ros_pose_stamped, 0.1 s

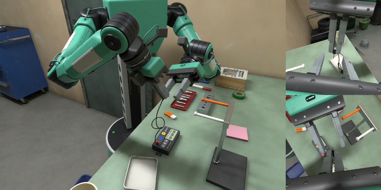R 708 -115 254, 5 52 -85, 93 28 23, 6. L 701 -88 238, 50 -76 -42, -86 -38 -34, 45. Camera 1112 -306 512, -82 26 -51, 32 95 -3
right_pose: {position: {x: 0.7076, y: -0.1155, z: 0.2538}, orientation: {x: -0.550, y: -0.790, z: -0.235, w: 0.132}}
right_gripper: {position: 0.0060}
left_pose: {position: {x: 0.7013, y: -0.0885, z: 0.2382}, orientation: {x: 0.653, y: -0.535, z: 0.513, w: 0.159}}
left_gripper: {position: 0.0454}

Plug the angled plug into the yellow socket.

right_pose: {position: {x: 0.7083, y: -0.1169, z: 0.2528}, orientation: {x: -0.550, y: -0.790, z: -0.236, w: 0.131}}
right_gripper: {position: 0.0003}
left_pose: {position: {x: 0.6998, y: -0.0861, z: 0.2396}, orientation: {x: 0.653, y: -0.535, z: 0.513, w: 0.159}}
